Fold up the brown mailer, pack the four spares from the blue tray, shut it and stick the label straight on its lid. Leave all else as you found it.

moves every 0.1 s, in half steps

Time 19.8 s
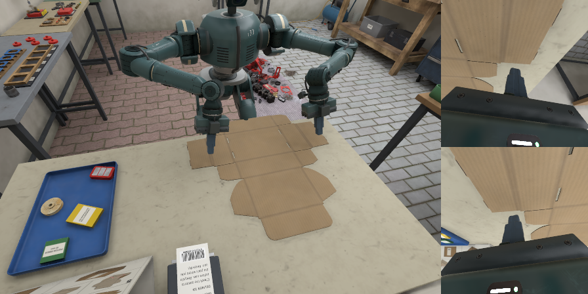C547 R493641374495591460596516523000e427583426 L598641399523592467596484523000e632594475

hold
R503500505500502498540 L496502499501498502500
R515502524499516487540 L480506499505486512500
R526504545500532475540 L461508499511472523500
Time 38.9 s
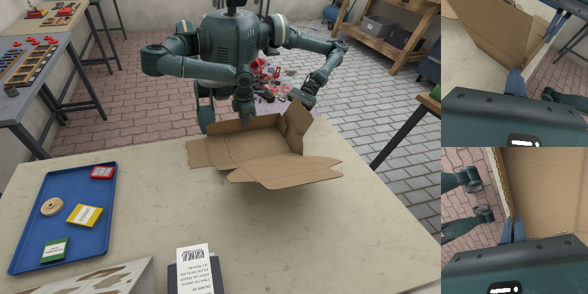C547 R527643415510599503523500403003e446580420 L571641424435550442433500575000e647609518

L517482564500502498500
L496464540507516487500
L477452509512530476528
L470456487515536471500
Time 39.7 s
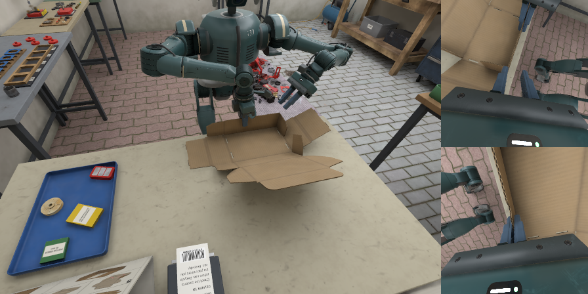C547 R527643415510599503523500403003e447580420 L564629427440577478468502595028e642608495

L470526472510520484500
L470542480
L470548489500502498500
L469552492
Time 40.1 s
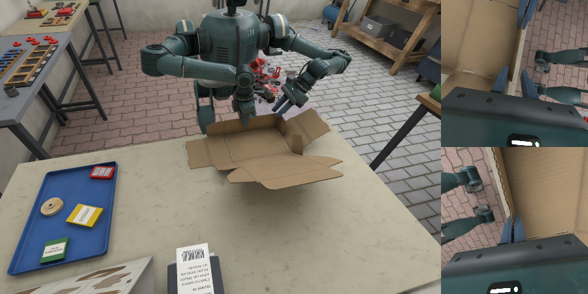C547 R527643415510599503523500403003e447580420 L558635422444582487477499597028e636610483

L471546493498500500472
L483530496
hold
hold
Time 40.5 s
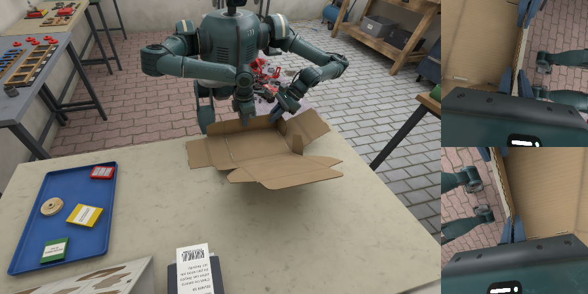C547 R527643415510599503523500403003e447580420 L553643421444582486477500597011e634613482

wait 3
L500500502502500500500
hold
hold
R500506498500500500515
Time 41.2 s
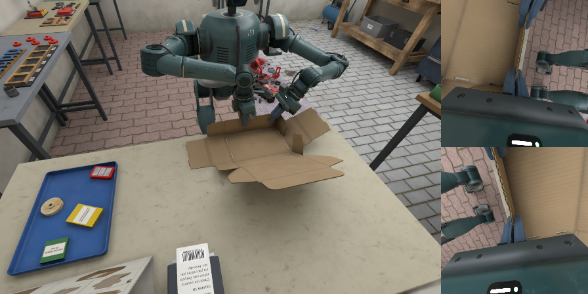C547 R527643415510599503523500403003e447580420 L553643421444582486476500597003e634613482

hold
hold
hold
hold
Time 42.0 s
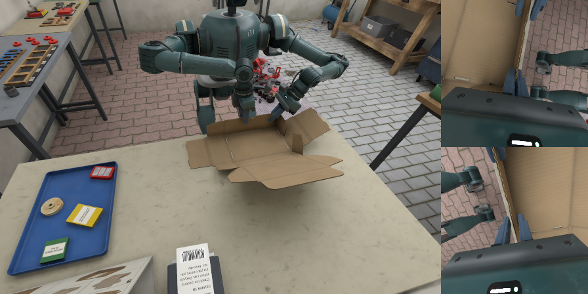C547 R526635414511599502523500403018e446578421 L553643421444582487477500597003e634613482

R463446456502512476500
R450474434503518464500
R444494425502520459500
R443504422502520457500
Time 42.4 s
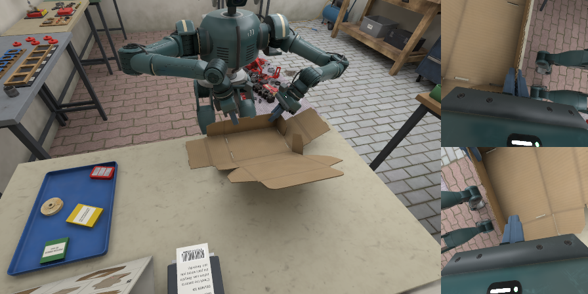C547 R516630402533594501511497401000e427582426 L553643421444582487476500597003e634613482

R443506420502522457500
R443508420502522457500e430540541
R446508419502522457500 Le502494500
R450512416501518461500
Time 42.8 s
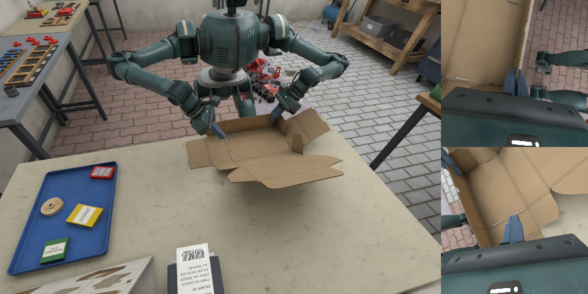C547 R503632382565576494492499400000e412591434 L553643421444582487477500597003e634613482

R453520413500512473500
R460526410500506484500 L500502500
R469528408498502489500
R475532409498500491500
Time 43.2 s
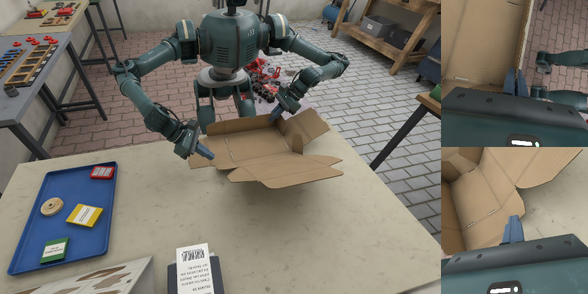C547 R495637362574567492489500401000e414598432 L553643421444582487476500597003e634613482

R475534408498500493500
R495538429497500495500
R533542467499500498500
R560540500
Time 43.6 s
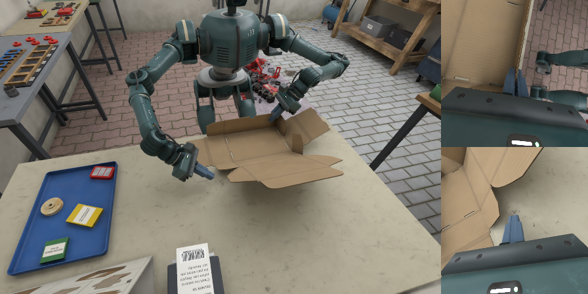C547 R497646351576564492489500401000e427604426 L553643421444582487477500597003e634613482

R566532518
R563526528
R557518535
R535506543
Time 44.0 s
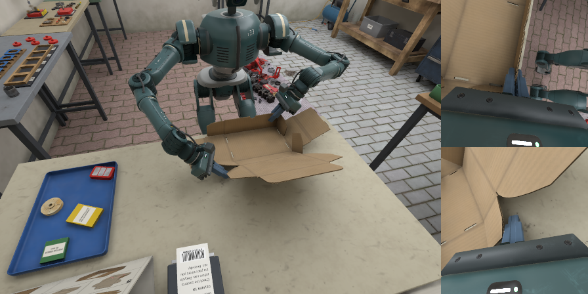C547 R510650357576564491489500401000e429607425 L553643421444582487477499597003e634613482

R493490546500496500500
R471472544500490500500
R482460549500484500500
R510458552500482500500
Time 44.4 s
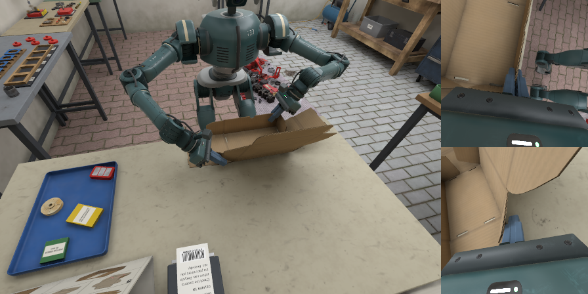C547 R507644367576565497497499400000e420605429 L553643421444582487477500597003e634613482

R533464551500482500500
R549480543502480500500e517488490
R562494532502478499500e538492478
R564510516500480498500e552504473
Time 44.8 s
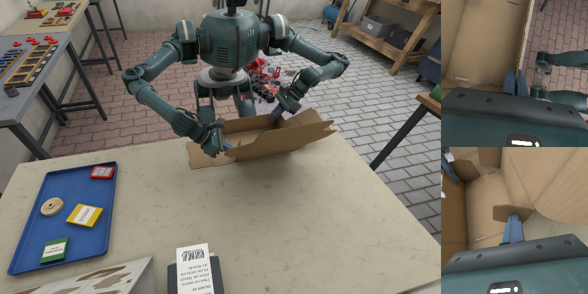C547 R517641375576564509511500401000e424602427 L553643421444582486476500597003e635613482

R557524502500482500500e560518475
R547534493500484500500e561522478
R536536488500486500500
R506522499500492500500
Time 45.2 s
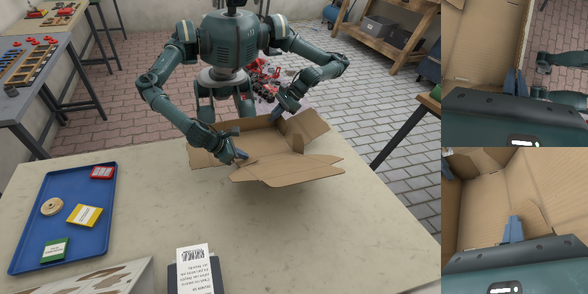C547 R526647374575564517523500403000e436606422 L553643421444582486476500597003e634613482

R461490524
R425472537500500500500
R412468540
R411478538
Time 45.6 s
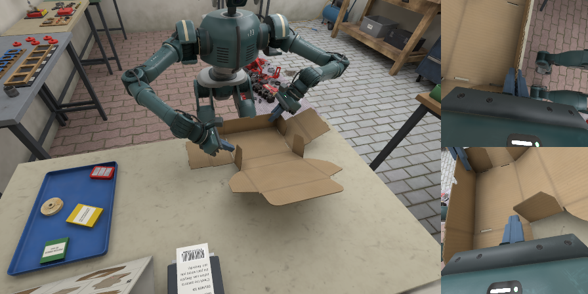C547 R511642382575564517523500403000e423604428 L553643421444582486476500597003e634613482

R406488539
R409498544
R413506551
R436508544
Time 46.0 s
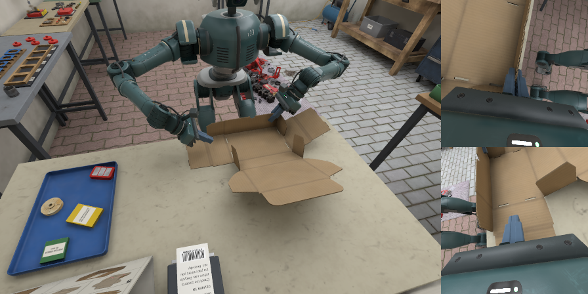C547 R494642390575564517523500403000e406603440 L553643421444582487476500597003e634613482

R472504522
R495502505
hold
hold
R479508534
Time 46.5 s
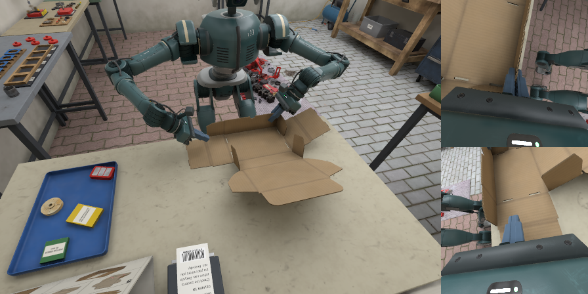C547 R490642393575564517523500403000e403603443 L553643421444582487476500597003e634613482

R463514569
R475516585
R509516582
R544514558e497496505
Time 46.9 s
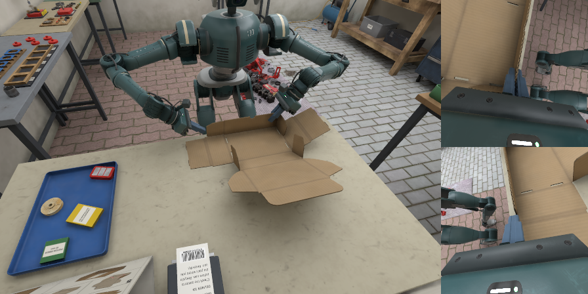C547 R486646410574565517523499403000e394602454 L553643421444582487476500597003e634613482

R564508524e519500472
R553504476
R531502442
R533500434
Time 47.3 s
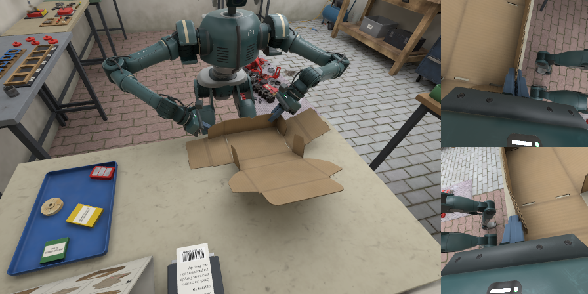C547 R497647407574564518523500403000e400603446 L553643421444582486475500597003e634613482

R550500446
R567500469
R572500491
R566500518
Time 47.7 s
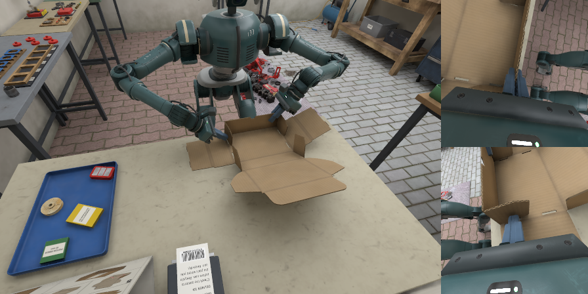C547 R510647400574565518523500403000e410605436 L553643421444582486475500597003e635613482

R553498538
R536498548
R519498540
R490488498e493492504
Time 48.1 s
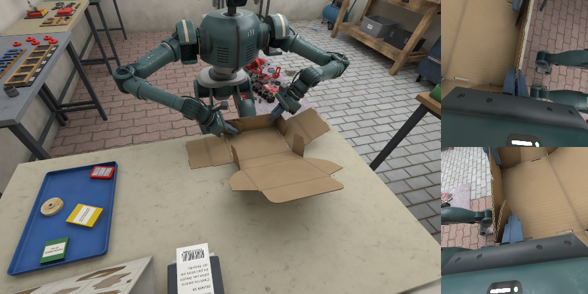C547 R518647407574565517523500403000e411605435 L553643421444582487476500597003e634613482

R461478458e490488506
R432482457e474492521
R419490478500502498500e458496537
R419500501501512496500e444494554
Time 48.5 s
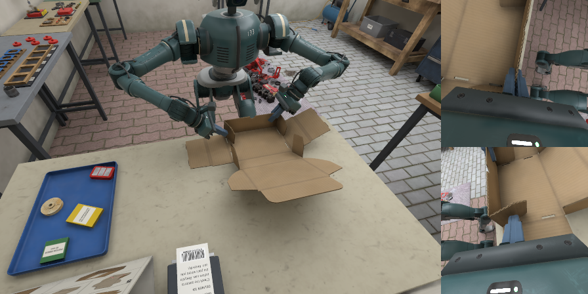C547 R505643401575564517522500402000e406603440 L553643421444582487477500597003e634613482

R430508516500524492500e435492571
R442512525499536485500
R452512529500544484500 L500496500
R457512533500548484500 L500476500
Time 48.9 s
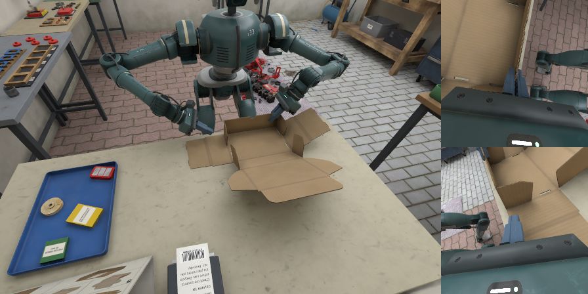C547 R492645406582557497497499400000e392601457 L553643421444582487477500597003e634612482

R460512529500546484500 L500452500
R471520516501530488500 L500440500
R488526499 L500444500
R505520481 L500466500
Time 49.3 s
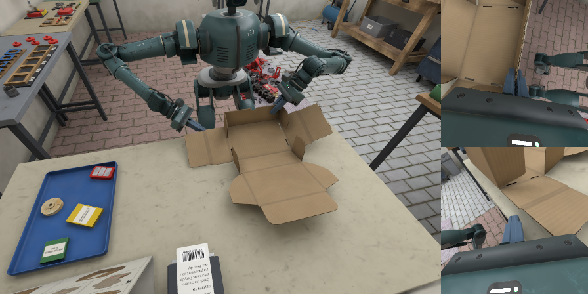C547 R486649409584550478474500403000e386598469 L553631421444582486476500597003e634608480

R516506469
R521500464
R519498465 L500506500
R515484479 L498528501
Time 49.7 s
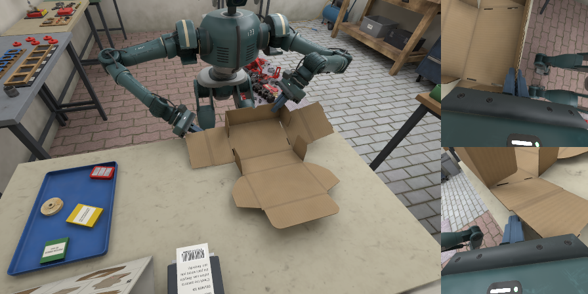C547 R489650402584550478474500403000e389601462 L554630421445582485474500597003e634607480

R514470491 L495552503
R522466501 L495564503
R534468506 L497566503
R543472508 L499544504
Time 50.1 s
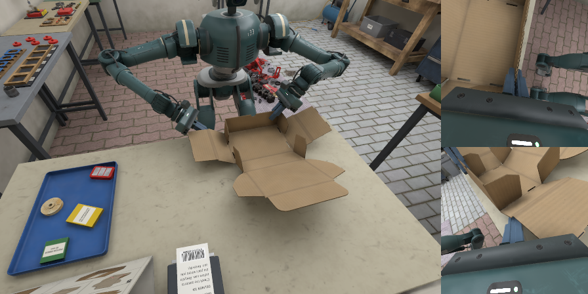C547 R493644402584550478474500403000e390601460 L553641421443581484474501597003e635613482

R549474510498500500500
R552486513 L497510505
R546496513
R516500520
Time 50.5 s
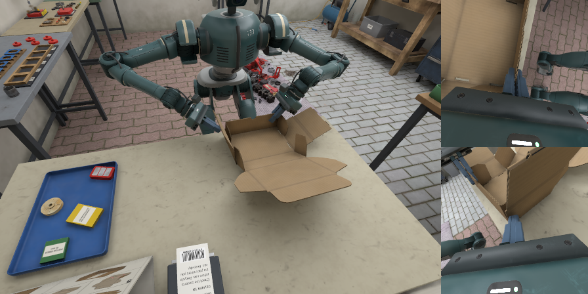C547 R503641404583551477474499403000e393601455 L554643421445582485474501597003e635613482

R479498528
R457492541
R457486551
R473490535
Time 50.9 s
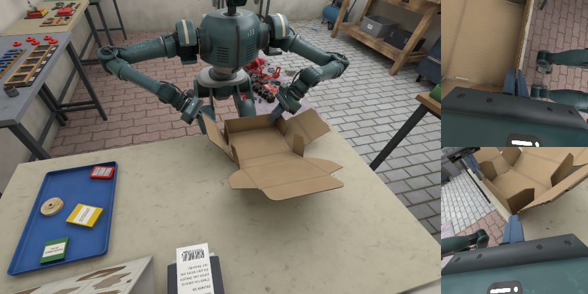C547 R496640412584550477474499403000e388598465 L554643421445582486477500597003e634613482

R491496512
hold
hold
R502496499501498502500
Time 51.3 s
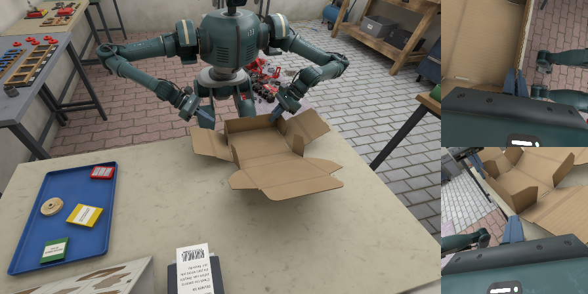C547 R495639414584550478474500403000e387598467 L553643421445582486477500597003e634613482

R514474503502490519500
R521452505501482539540
R525450492500480551540e545482410
R524460477501480554540e565470394 Le500506502
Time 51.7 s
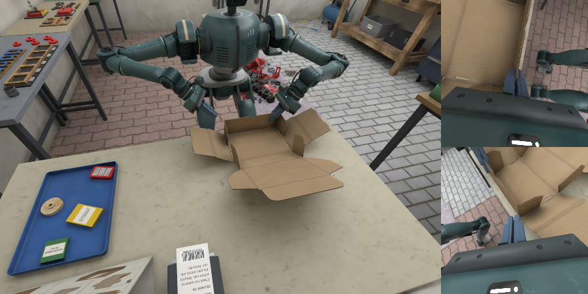C547 R498631414571569486486495401007e392596456 L553643421445582486477501597003e634613482

R526466471501478554540e582460392
R526470469502478552540
R527478455501480548540
R528488437500482543540
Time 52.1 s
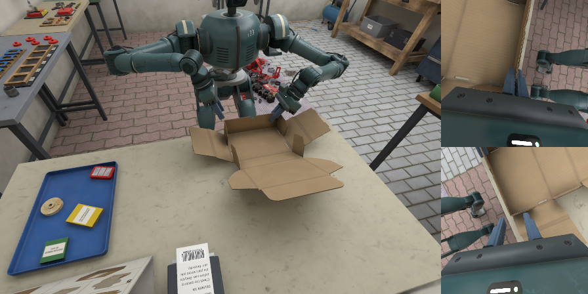C547 R504624406541591496504494400043e412587434 L553643421445582486477500597003e634613482

R527498422499484537540
R528504410500486533540
R528506404500488533540
R528510404499488531534
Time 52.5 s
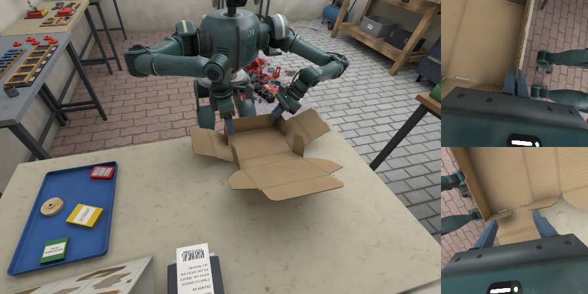C547 R510624388516599500516497401079e436582423 L553643421445582486477500597003e634613482

R524522411498490526500
R519536422499492522500
R513556448499494514500
R505564479499498504489
